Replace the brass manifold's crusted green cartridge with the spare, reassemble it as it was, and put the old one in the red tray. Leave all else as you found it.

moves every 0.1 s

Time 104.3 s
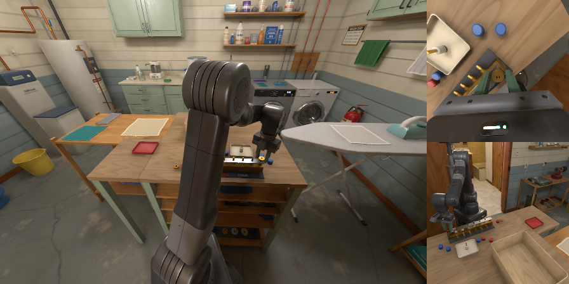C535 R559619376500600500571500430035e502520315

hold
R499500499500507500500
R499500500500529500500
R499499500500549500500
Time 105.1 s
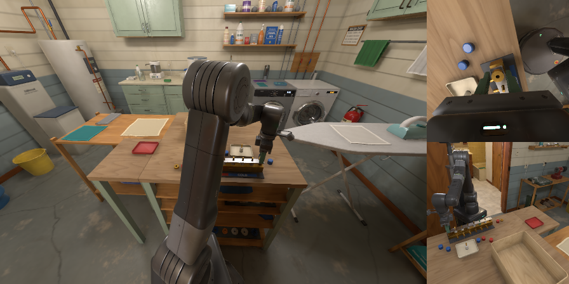C535 R558619376500600500460500408035e502520315

R500499500500558500500
R499499499500558499500
R499499499500558499500
R499499499500558500500
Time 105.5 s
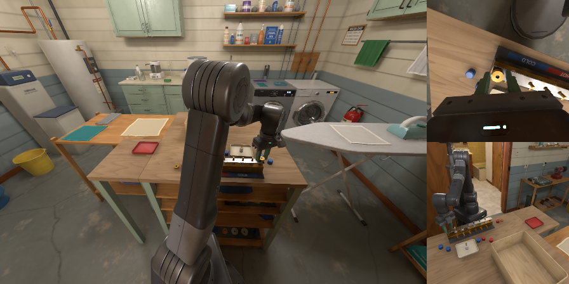C535 R558619376500600500404500473035e501520315

R499499499500558500500
R499500500500559500500
R499500500500559500500
R500499499500558500500
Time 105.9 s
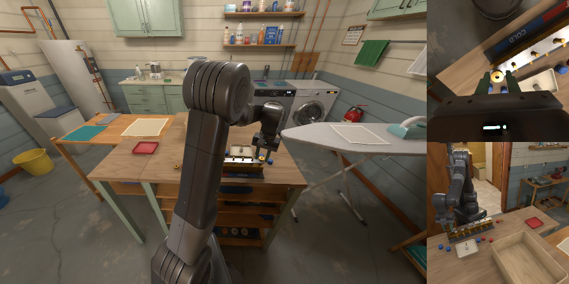C535 R558619376500600500419500559035e502520315

R500499499500558500500
R499499499500558500500
R499500499500558499500
R499499499500558499500
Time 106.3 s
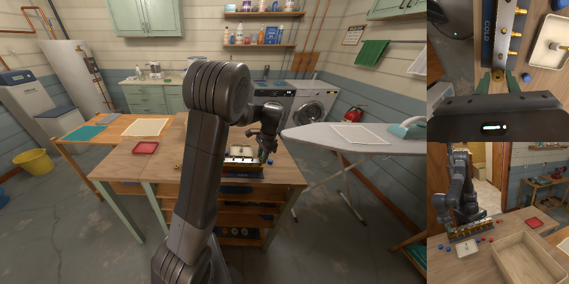C535 R558619376500600499495501600035e502520315

R499499500501558500500
R499499500501559500500
R499500499500559500500
R499500499500558500500
